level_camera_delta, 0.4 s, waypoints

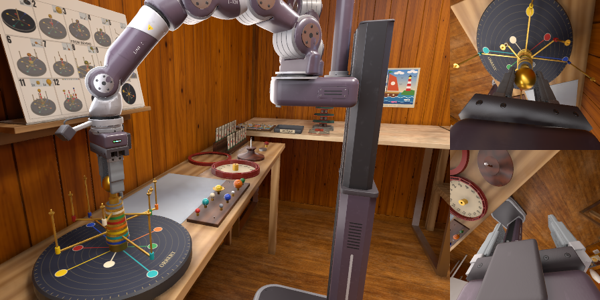R 308 129 1470, 0 100 0, 75 0 67, 94. L -255 232 603, -1 100 0, -69 0 72, 41. Base. Camera 426, 0 24 97, 100 0 0

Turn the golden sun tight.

R501500500500500500500 L501499498500500500515 B500500500
